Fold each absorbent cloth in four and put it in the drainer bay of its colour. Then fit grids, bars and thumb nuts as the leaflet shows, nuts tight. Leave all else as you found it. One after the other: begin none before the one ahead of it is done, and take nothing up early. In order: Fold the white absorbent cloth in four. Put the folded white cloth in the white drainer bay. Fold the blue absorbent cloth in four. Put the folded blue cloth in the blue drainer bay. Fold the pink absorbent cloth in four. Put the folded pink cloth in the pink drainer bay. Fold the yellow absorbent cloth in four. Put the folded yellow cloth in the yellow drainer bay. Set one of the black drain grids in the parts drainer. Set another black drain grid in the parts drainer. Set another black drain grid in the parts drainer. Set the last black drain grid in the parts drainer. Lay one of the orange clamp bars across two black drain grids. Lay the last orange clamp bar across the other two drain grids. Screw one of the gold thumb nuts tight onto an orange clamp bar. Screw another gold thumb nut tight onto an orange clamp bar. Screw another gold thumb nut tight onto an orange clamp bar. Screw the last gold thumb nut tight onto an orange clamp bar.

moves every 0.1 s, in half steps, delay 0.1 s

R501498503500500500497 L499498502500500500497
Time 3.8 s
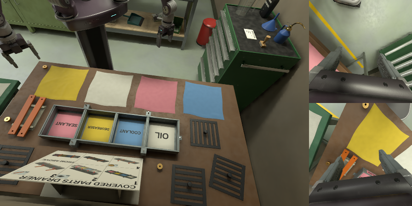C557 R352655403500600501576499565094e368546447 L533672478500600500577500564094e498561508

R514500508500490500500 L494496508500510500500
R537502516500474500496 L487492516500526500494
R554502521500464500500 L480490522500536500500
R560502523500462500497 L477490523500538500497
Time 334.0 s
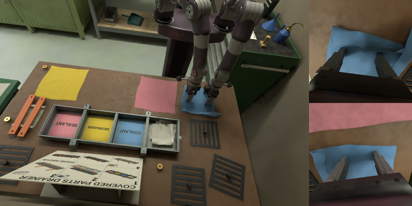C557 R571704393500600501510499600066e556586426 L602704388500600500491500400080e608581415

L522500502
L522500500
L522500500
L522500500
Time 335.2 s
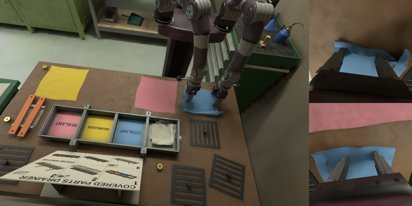C557 R571704393500600501510499600066e556586426 L615704387500600500490500400080e617581414

L522500498
L522500498
L522500500
L522500500
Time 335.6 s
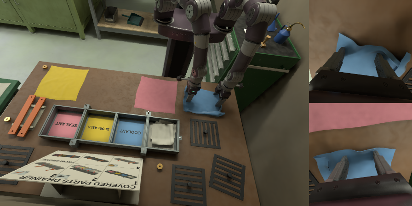C557 R572704393500600501510499600066e556586426 L619704387500600500491500400080e620581414

L522500500
L522500500
L520500498
L516494498
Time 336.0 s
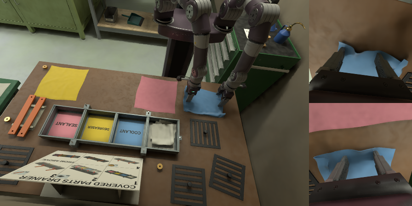C557 R572704393500600501510499600065e556586426 L624704387500600500491500400080e623581414

L512488499
L508484499
L504482502500500498494
L494474501500500500495
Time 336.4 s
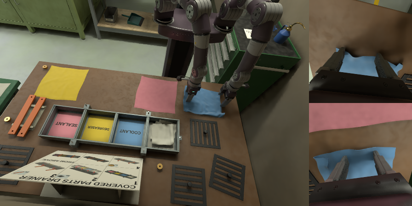C557 R572704393500600501510499600066e556586426 L626702387500600500491500400080e624579415

L486466497500500500492
L479462496
L480464498500500500495
L480464498
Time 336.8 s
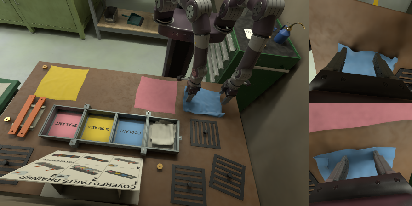C557 R571704393500600501510499600066e556586426 L624695386500600500491500400066e622573417

L482466498
L488476499
hold
hold
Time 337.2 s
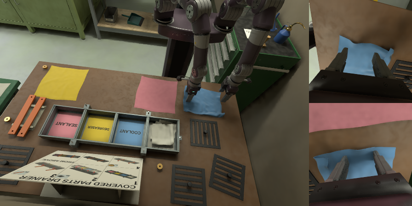C557 R571704393500600501510499600066e556586426 L621689385500600500491500400066e621570419

hold
R498494502 L493508491500504500496
R498486502 L486514479500508500492
R498482498 L483518476500508500500
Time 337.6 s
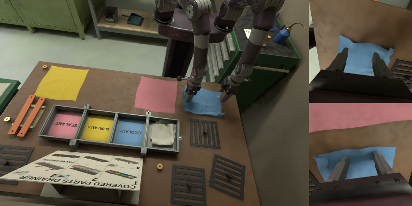C557 R571703393500600501510499600066e556585427 L620691384500600500489500401058e620572417

R498484496500500500494 L486518479500508500497
R499486486500504500500 L488518481500508500500
R501488474500510500489 L490516483498508500500
R503492466500512500500 L490518485
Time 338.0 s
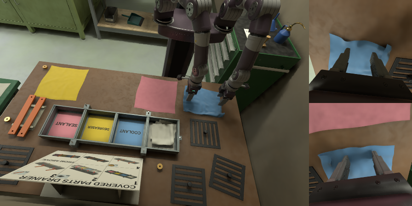C557 R571700391500600501512499599054e555585426 L617695379500600501483501401055e618577414

R503496466500512500500 L493520489
R499500474 L493518489
R498504482 L493518491
R499508490 L495518494
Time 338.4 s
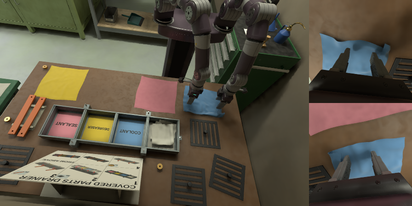C557 R572700384500600501518499598055e555588424 L616699376500600500482500402055e617582412

R500512496 L498516496
R500512498 L498514500
R498510502 L498510500
R498510502 L498508502
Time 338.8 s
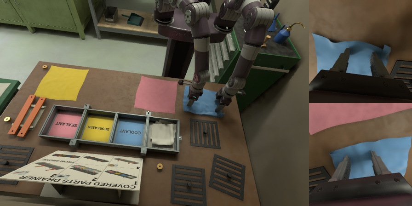C557 R572703383500600501518499598055e555591423 L616703375500600500482500402055e617585411

R498508502 L498508502
R500504502
hold
hold
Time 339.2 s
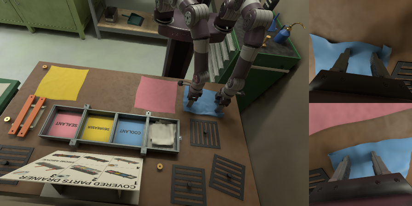C557 R572704383500600501518499598055e555591423 L616704375500600500482500402055e617586411

R498502502
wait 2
R498502502500500500492 L498504502500500500492
hold
L500504502500500500492
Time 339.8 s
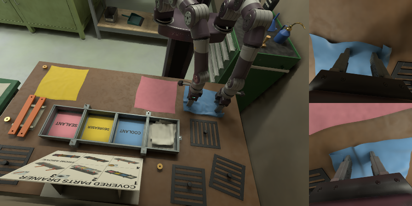C557 R572704383500600501518499598047e555592423 L616704375500600500482500402055e617586411

hold
hold
hold
R498502502500500500493 L498504502500500500493
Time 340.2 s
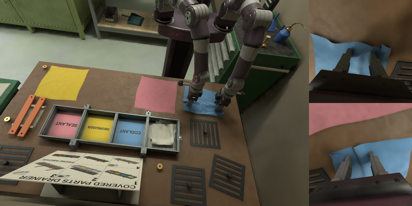C557 R572704383500600501518499598047e555592423 L616704375500600500482500402047e617586411

hold
hold
hold
R500502502500500500493 L498504502500500500493
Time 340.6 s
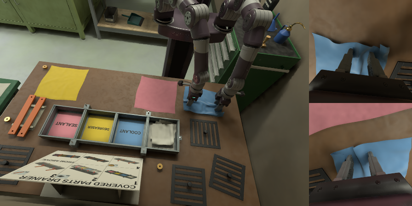C557 R572704383500600501518499598040e555592423 L616704375500600500482500402040e617586411

hold
hold
R498504502500500500493 L500504504500500500493
hold
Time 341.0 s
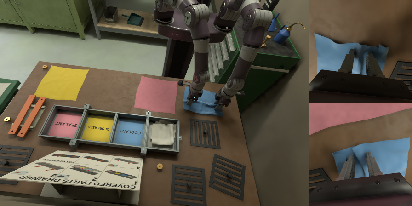C557 R572704383500600500518500598026e555592423 L616704375501600500482500402027e617586411

hold
R498504502500500500493 L500504504500502500493
hold
hold
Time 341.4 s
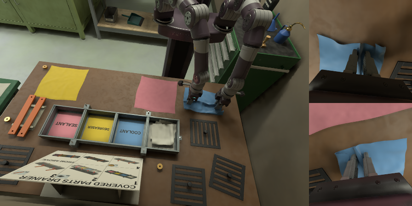C557 R572704383500600500518500598019e555592423 L616704375500600500481500402020e617586411

R498504502500500500493 L500504502502500500493
hold
hold
R498504502500500500495 L500504502500500500495
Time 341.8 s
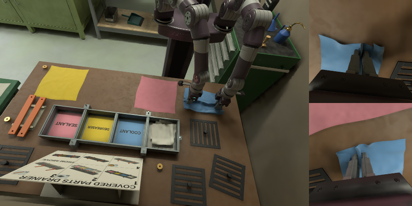C557 R572704383500600500518500598013e555592423 L616704375501600500481500402013e617586411

hold
hold
hold
R498504504500500500495 L498504502500500500495
R498504504500500500495
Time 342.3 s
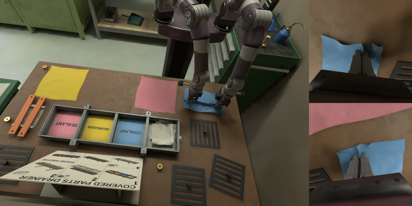C557 R572704383500600500518500598008e555592423 L616704375501600500481500402002e617586411

hold
hold
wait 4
R498496504 L500496504
R498488504 L500488504
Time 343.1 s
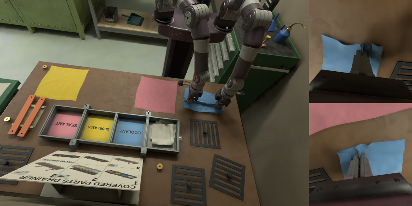C557 R572704383500600500518500598007e555591423 L616704375501600500481500402002e617586411

R498480502 L500480502
R498474502 L498474502
R498472504500498500500 L498472504500498500500
R498472504500496500500 L498470504500496500500
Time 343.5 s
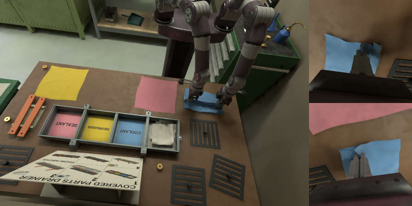C557 R572699383500600500518500598006e555587424 L616699375500600500482500402002e617582412

R498472502500494500500 L501470506500494500500
R498470500500494500500 L501470506500494500500
R498468502500494500500 L501468508500494500500
R498466502500494500500 L501466510500494500500
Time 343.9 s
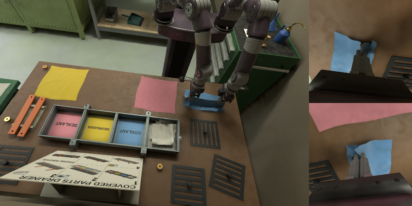C557 R572693383500600500513500599006e554583425 L616693376500600500486500401002e617576415

R498466502500494500500 L501466512500494500500
R498466500500494500500 L499468512502494500500
R498478502 L499478508502496500500
hold
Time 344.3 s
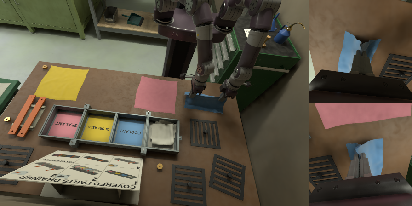C557 R572687383500600500510500600006e553578427 L616687377500600500490500401002e618571417

hold
hold
hold
R498478502 L500478504
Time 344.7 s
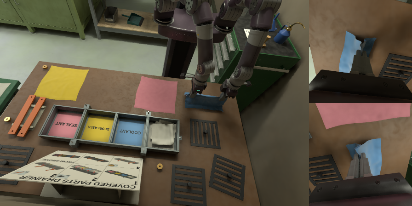C557 R572687383500600500510500600006e553578427 L616687377500600500490500400002e618571417

R498458502 L500458504
R496450504 L501452506
R496456504 L499458508
R498464502 L499464506
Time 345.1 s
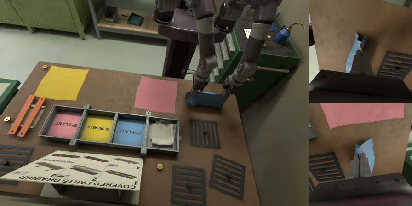C557 R572678383500600500510500600006e552572430 L617679378500600500490500400002e618565421

R498468504 L501468508
R499474510 L501472512
R500476516 L502474518
R500480524 L501478526
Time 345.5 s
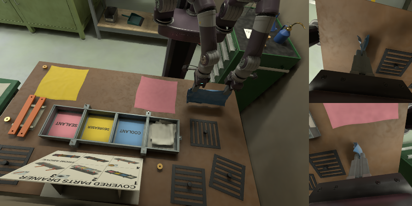C557 R572673384500600500510500600002e552568432 L617673380500600500490500400002e618560425

R501482530 L501482530
R501486534 L503486532
R503490534 L503490534
R503494534 L503494534
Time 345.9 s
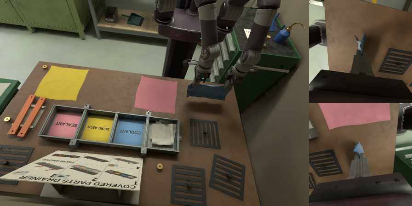C557 R572670390500600500510500600002e552563436 L617670386500600500490500400002e619556429

R501498534 L503498534
R501498534 L503500534
R501498534 L501500534
R504500536 L502498536
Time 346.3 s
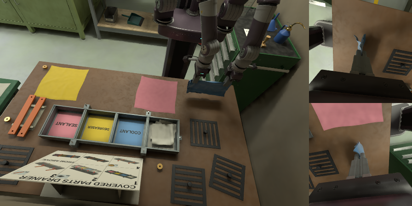C557 R573670397500600500510500600002e552560440 L618670393500600500490500400002e619554432

R504500538 L504498538
R502500538 L504500538
R502500540 L504500538
R504500540 L502500542
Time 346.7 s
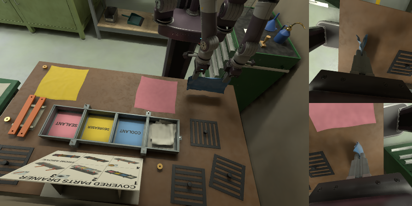C557 R574670405500600500510500600002e553558444 L619670400500600500490500400002e620552436

R502500540 L502500540
R501500526 L503500526
hold
hold
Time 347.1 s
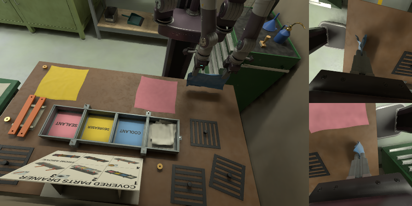C557 R574670410500600500510500600002e553556446 L619670406500600500490500400002e620550438

hold
hold
R498498504
hold
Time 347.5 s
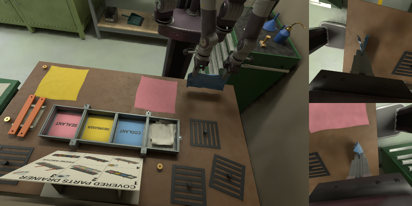C557 R574670410500600500510500600002e553556446 L619670405500600500490500400002e620550438

L498498502
hold
hold
hold
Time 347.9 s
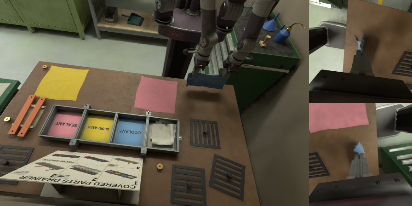C557 R574670410500600500510500600002e553556446 L619670405500600500490500400002e620550438

hold
hold
hold
hold
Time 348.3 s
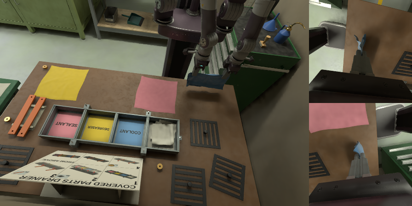C557 R574670410500600500510500600002e553556446 L619670405500600500490500400002e620550438

hold
hold
hold
hold
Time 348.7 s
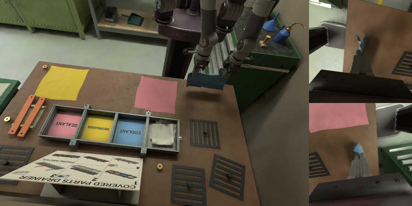C557 R574670410500600500510500600002e553556446 L619670405500600500490500400002e620550438

hold
hold
hold
hold
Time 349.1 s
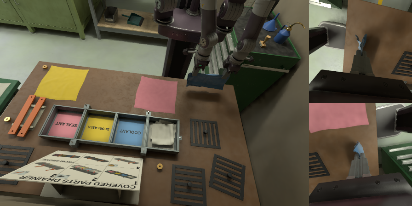C557 R574670410500600500510500600002e553556446 L619670405500600500490500400002e620550438

hold
R499498508 L499498508
R504498536 L504498536
R507500568 L507498568
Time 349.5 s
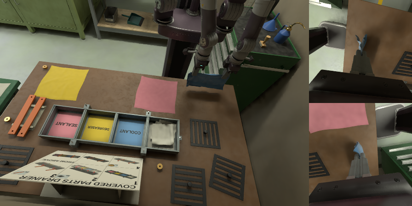C557 R574670412500600500510500600002e554556447 L619670408500600500490500400002e620550439

R508500582 L508498582
R508498576 L506498578
R505498564 L505500564
R503500552 L505500550
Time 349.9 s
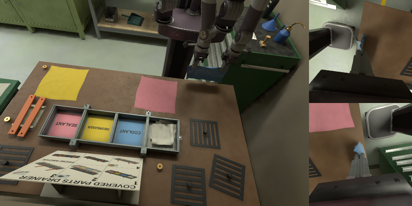C557 R576670427500600499510501600002e555552455 L621670423500600500490500400002e621546446

R502504542 L504504540
R504508536 L504506536
R503512532 L503512530
R503516528 L501516528
